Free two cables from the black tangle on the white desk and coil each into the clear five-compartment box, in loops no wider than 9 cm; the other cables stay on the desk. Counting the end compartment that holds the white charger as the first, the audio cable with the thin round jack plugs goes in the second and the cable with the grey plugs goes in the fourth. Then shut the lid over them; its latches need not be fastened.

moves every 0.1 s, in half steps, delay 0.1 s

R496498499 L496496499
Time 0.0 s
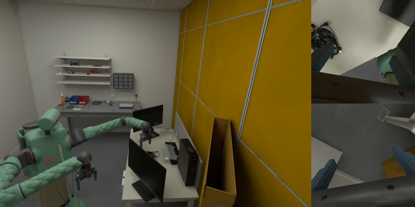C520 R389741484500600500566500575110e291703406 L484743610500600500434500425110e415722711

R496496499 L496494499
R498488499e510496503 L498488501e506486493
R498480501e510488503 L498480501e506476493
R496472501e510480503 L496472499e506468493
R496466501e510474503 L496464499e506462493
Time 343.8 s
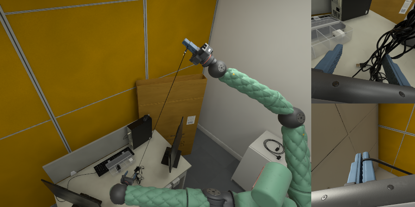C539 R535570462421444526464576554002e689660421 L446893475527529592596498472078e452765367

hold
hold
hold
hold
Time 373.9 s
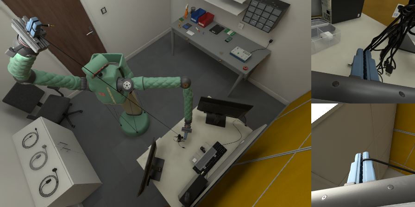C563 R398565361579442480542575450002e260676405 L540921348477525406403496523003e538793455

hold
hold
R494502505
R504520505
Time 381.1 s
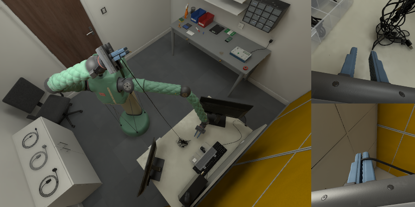C563 R464595354582447480536576447002e310687390 L573938359451553431418497557025e536806442

L503438513
L494428512500500500506
L485422510497500500500
L474420505495502504505e504468540
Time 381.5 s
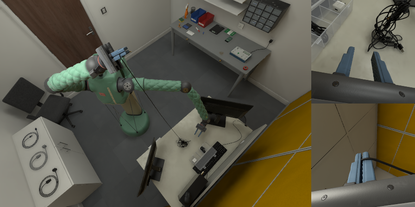C563 R464595354582447480536576447002e309687390 L574925361451554431418498557035e538795452

L460420504489502509500e501476540
L448420502483502511505
L440422501481502512500
L436426502483504514505
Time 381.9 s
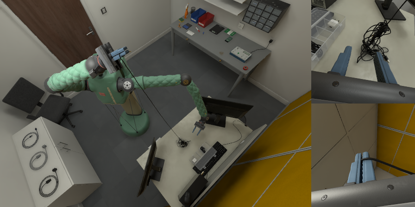C563 R464595354582447480536576446002e310687390 L566911362448546428418498558045e537788462

L433424502483504514500
L440428504484502512500
L461452503488502507500
L484482502
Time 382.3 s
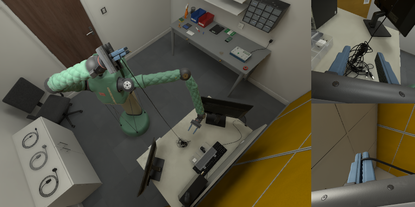C563 R464595354582447480536576447002e310687390 L552895362443531424419498559050e536780473

hold
hold
hold
hold
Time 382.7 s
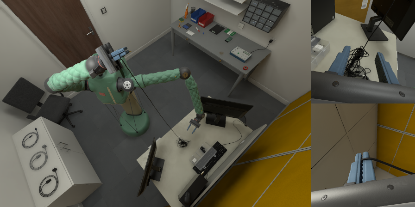C563 R465595354582447480536576447002e310687390 L551894362442530424420498560050e536780472

hold
hold
hold
hold
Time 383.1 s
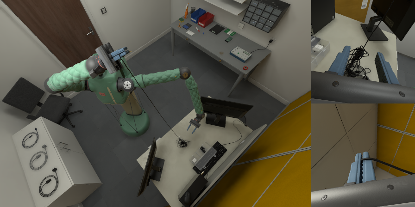C563 R464595354582447480536576447002e310687390 L551894362442530424420498560050e536780473

hold
L500496503
hold
hold
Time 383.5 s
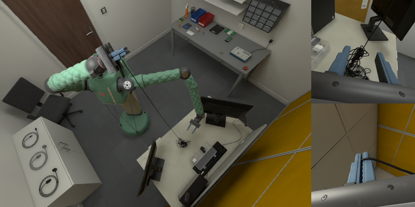C563 R464595354582447480536576447002e310687390 L551894362442530424420498560050e536780473

hold
hold
hold
hold
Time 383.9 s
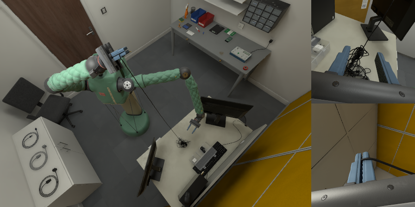C563 R464595354582447480536576447002e310687390 L551894362442530424420498560050e536780473

L471508479489492496500
L442518459478486492500
L428522450474482490500e505542481
L432522452476482489500e505546478
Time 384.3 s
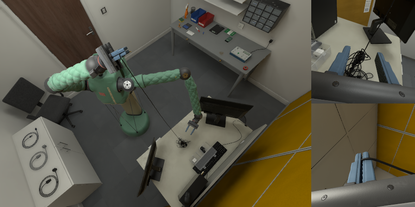C563 R464595354582447480536576447002e310687390 L544897356449524418416507554050e536784472

L436520451476482489500
L444514452478484492491
L454514452486490496500
L462510451495496497482
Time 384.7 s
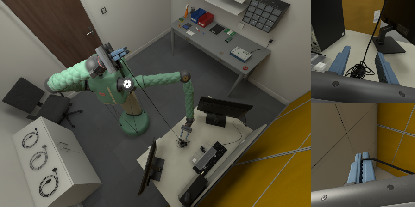C563 R464595354582447480536576447002e310687390 L531902345461512409411521541046e537791466

L471506457
L479502463500500500490
L489502476
L492502486500500500495
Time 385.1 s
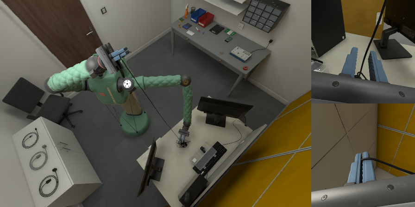C563 R464595354582447480536576447002e310687390 L527904337462512408411522540022e538794461

L499508496
L503514500
L504522502
L506530501
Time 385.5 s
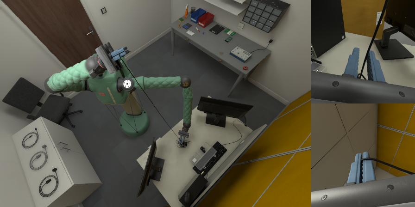C563 R464595354582447480536576447002e310687390 L526907334462512408411522540017e538796456

L506534501
L507532499
L503518500
hold
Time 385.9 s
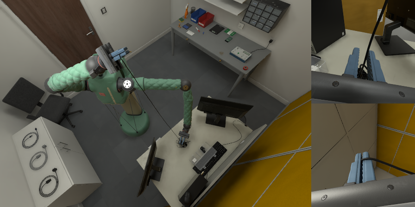C563 R464595354582447480536576447002e310687390 L528914334462512408411522540017e537799450

hold
hold
hold
hold
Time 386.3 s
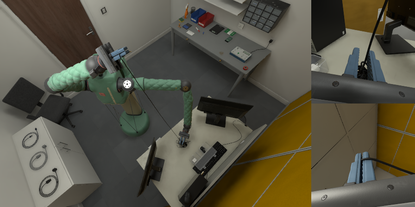C563 R464595355582447480536576447002e310687390 L528915334462512408411522540017e537799450

L498498501
hold
hold
hold
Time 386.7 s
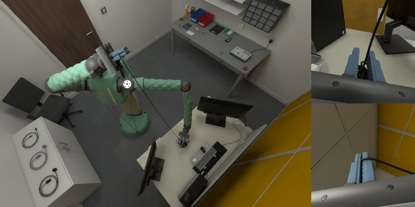C563 R464595354582447480536576447002e310687390 L528915334462512408411522540017e537799450

hold
hold
hold
hold
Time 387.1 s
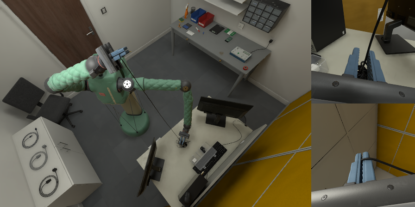C563 R464595354582447480536576447002e310687390 L528915334462512408411522540017e537799450

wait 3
L497496502500500500503
R492492506 L497498500
R489490506 L496502495
R489488506 L497504492
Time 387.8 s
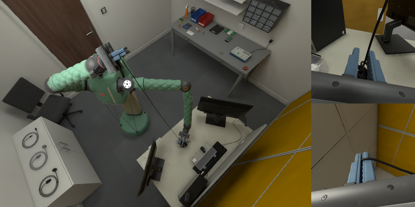C563 R464594354582447480536576447002e310686390 L528915334462512408411522540020e537800449

R489488506 L497504492
R489488506 L498502497
R491488507 L498502501
R489488509 L500502503
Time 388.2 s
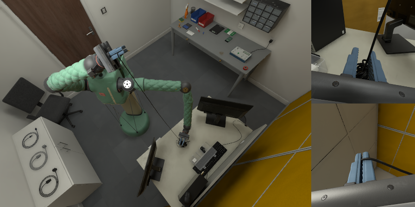C563 R463593354582447480536576447002e309686391 L528917332462512408411522540020e537801447

R489488509 L501502502
R489488506 L501502502
R488486504 L500504503
R488486504
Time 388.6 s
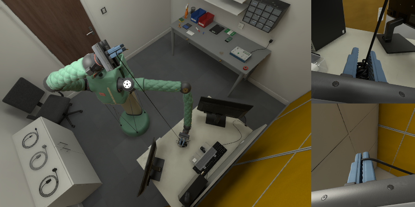C563 R462592355582447480536576447002e309685392 L528918332462512408411522540020e537801446

R488484504 L498500501
R487484506
R487484506
R487482506
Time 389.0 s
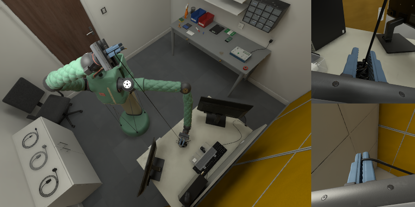C563 R460590355582447480536577447002e308684393 L528918332462512408411522540020e537801446

R487482506
R487482506
R485480504
R485478504
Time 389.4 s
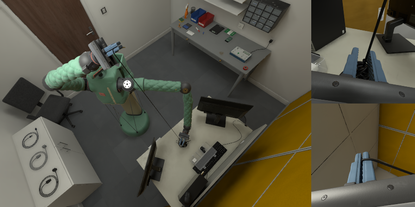C563 R459589355582447480536577447002e308684394 L528918332462512408411522540020e537801446

R485480504
R497496505 L497496502
hold
L500500503
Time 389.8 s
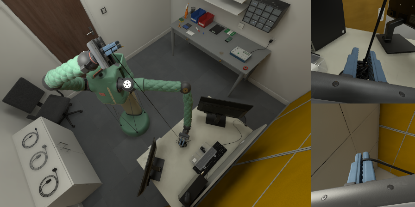C563 R459589355582447479536577447002e307684394 L528917332462512408411522540020e537801447

R495490504
hold
hold
hold
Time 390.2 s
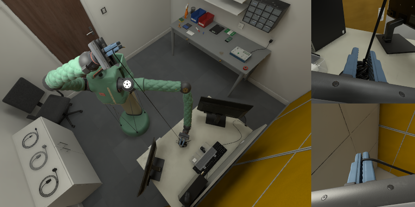C563 R460589355582447480536577447002e308684394 L528917332462512408411522540020e537801447

R491490505
R491486505
R491482505
R492482506
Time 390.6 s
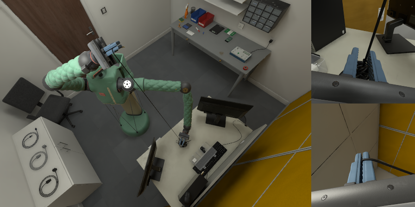C563 R459588355582447480537577447002e308684394 L528917332462512408411522540020e537801447

R491482507
R489480506
R489478506
R489478506
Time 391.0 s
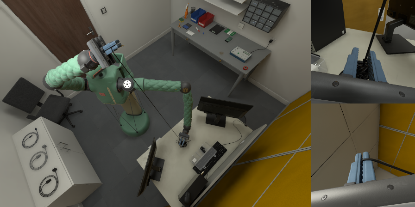C563 R459587355582447479536577447002e309683395 L528917332462512408411522540020e537801447

R488476507
R487476506
R487476506
R487474506
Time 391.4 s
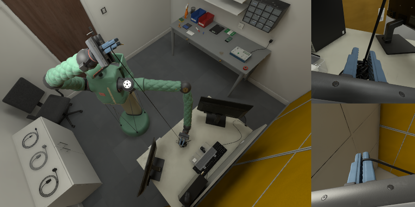C563 R459585355582447479536577448002e309682396 L528916332462512408411522540020e537801447

R488472507 L501506504500500500500
R488474507 L501506504
R487472506
R487472506
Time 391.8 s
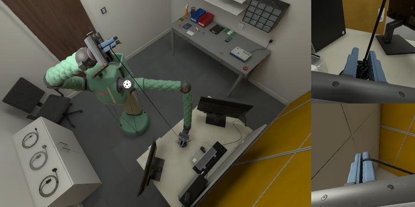C563 R459584355582447479537577448002e310682397 L528916332462511408411521540019e537801447

R497496505500500500500 L497496502
R494498505497502500500
hold
hold
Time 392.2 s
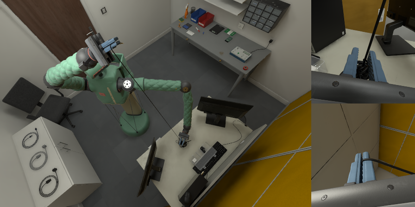C563 R459584355582447479536577448002e310682397 L527915331462512408411521540020e537800448

hold
hold
R492496506 L501502504499500498500
R494504505 L501502504499500496500
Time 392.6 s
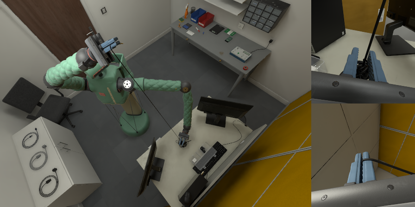C563 R459585355582447479536577448002e310682397 L527915331462512408411521540020e537800448

R495512504
R498520501 L500502503499498498500
R501524502 L501500502497496500500
R505524503 L503498500497492500500
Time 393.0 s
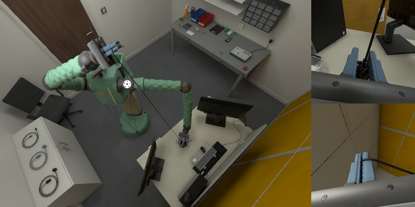C563 R459590355582447479536577447002e307684393 L527916332463511408411523539020e537800448

R504516505 L504496502497484500500
R501508507 L507494502496478501500
R496504508 L507492502491474502500
L508490504491470502500
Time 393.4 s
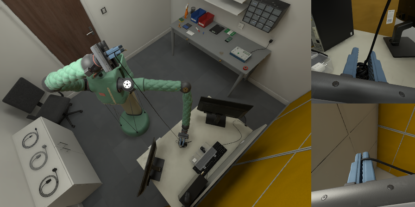C563 R460593354582447479536577447002e307685392 L529916331474509404407524527020e537800448

R494500505 L508492504491466502500
R495498504 L511494504491464502500
L508496504493466501500
L509494505493466501500
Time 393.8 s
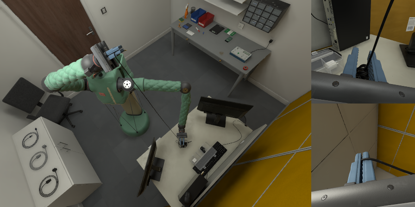C563 R460593354582447479536577447002e306685391 L531915332502502400403523498020e537802446

L508494507493470501500
L505494506494476502500
R493492508 L504494505496482501500
R492488506 L501494504496488501500
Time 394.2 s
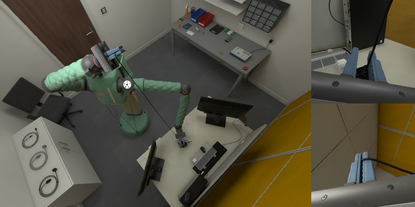C563 R460593354582447479536577447002e306685391 L533915333519498402404522481020e537803444

R491482507 L498496504
R491478507 L498496504500498500500
R489474506 L500496503503498500500
R489474506 L498498501506498501500
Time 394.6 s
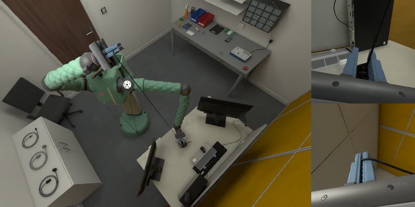C563 R459590355582447479536577447002e307684393 L533914333524497403405521476020e537803443

R489478506 L500502500511498501500
R489480506 L501504502515498503500
R491482505 L500506503519496505500
L500506503524496504500
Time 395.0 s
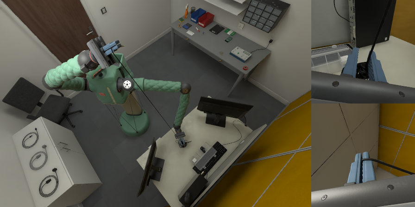C563 R459587355582447479536577447002e308683395 L533915333526508404405521476020e537801447

L501508502528494506500
R489488506 L504510502529494508500
R489486506 L502510503531494506500
L501512504532494505500
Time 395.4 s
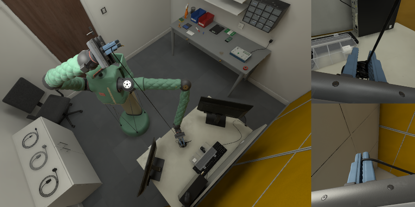C563 R459587355582447479536577448002e308683395 L534916333529528408405521476020e538797453

R492486506 L502512503531492506500
L501512504531494506500
R491486505 L502510506529494508500
L502510506526494507500
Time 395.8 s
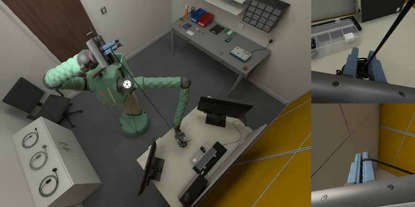C563 R459587355582447479536577448002e308683396 L534918333531548418405521476020e538794457

L501510504524496504500
R491486505 L501508504518498504500
Re533512497 L502502503511498501500e500498480
L505500503506498501500e499494473
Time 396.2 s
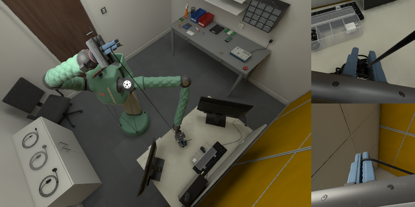C563 R459587355582447479536577447002e308683396 L534919334531559425405521477020e538793458

Re532512495 Le499494470
L502502503502500499500
Re536514500 L500504503e499498470
L500500500503500500500e498494466
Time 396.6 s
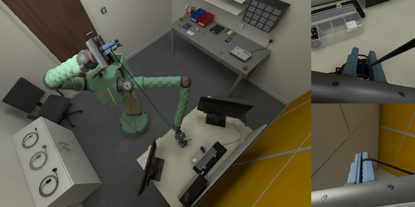C563 R459586355582447479536577447002e309683395 L535919334532560427405521476020e537789454

Re530508496 L497506500e499498463
L494506499e499504473
L496506501e500510480
Le500512487
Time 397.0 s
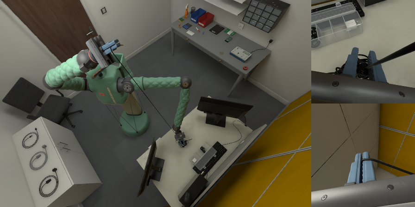C563 R459586355582447479536577447002e309683395 L534919334531561428405521477020e537786450

hold
hold
R492488506
hold
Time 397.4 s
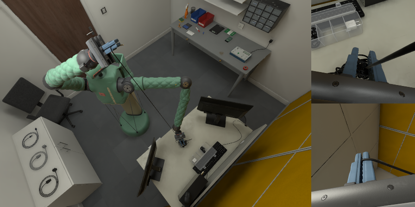C563 R459586355582447479536577447002e309683395 L534919334531561428405521477020e537786450

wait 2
R491486505
R489482506
R488478507
R488476507
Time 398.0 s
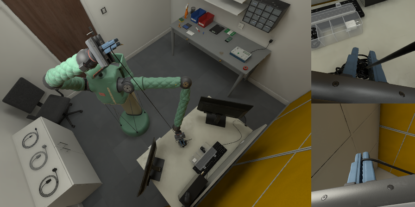C563 R459586355582447479536577448002e309683396 L534919334531561428405521477020e537786450

R487476506
R488476504
R488474504
R487472506
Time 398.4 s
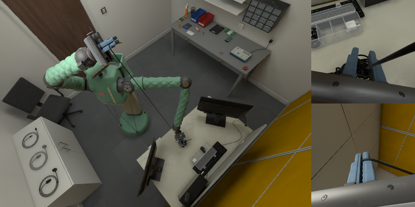C563 R458583355582447479536577448002e310682398 L534919334531561428405521477020e537786450

R485472507
R485472507
R485470507
R485468507
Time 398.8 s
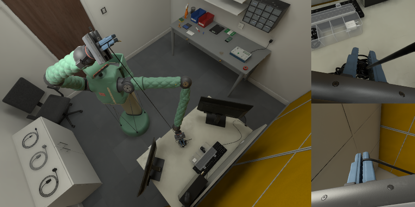C563 R458582355582447479536577448002e310681399 L534918334531561428405521477020e537785451

R485468507
R484468505
R484468505
R482466506
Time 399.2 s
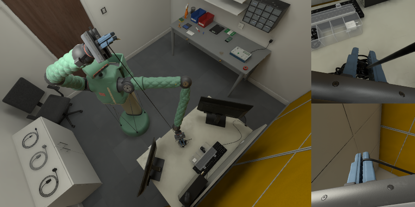C563 R458580356582447479536578448002e312680401 L534918334531562428405521477020e537785451

R481464505
R479462506
R495500507500500500500 L498496501500500500500
R494504505497502500500
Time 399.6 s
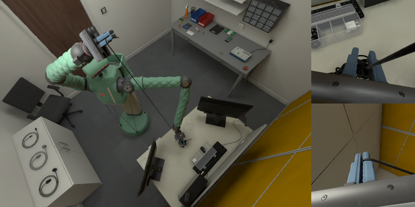C563 R458580356583448479536578450002e312680402 L534916334531562428405520477020e537784451

R487488503 L500506500
hold
hold
hold
